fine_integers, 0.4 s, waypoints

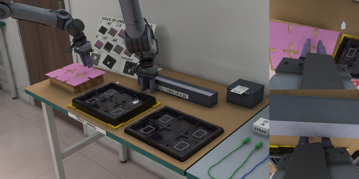R 372 -22 12, 0 1 -100, 24 -97 -1, 40. L 269 297 102, 21 0 -98, 0 -100 0, 24. Base. Camera -726 -1087 732, 62 66 -42, 70 -71 -7
37166,-2201,1226,-31081,-3787,23,4038,26858,29700,10177,31212,-21,3313,2372,0,0,0

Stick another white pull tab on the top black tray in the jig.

36687,-1068,825,-30839,-3823,56,3879,26759,29951,10230,31228,-24,3303,2372,-5,13,3
